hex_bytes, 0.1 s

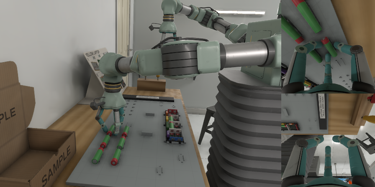R 146 86 1205, 0 100 0, 58 0 82, 28, tips 0 -22 147, 20 11 147, -19 11 147. L -93 351 733, 0 100 0, -99 0 10, 37, tips 0 26 147, 23 -13 147, -23 -13 146. Base. Camera 376, 1 27 96, 100 -3 0

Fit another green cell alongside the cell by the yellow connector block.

800800800800800800CD7800800800800800800800800800800800800800800800C958007C28007CC8287FE83A8197F7800800800
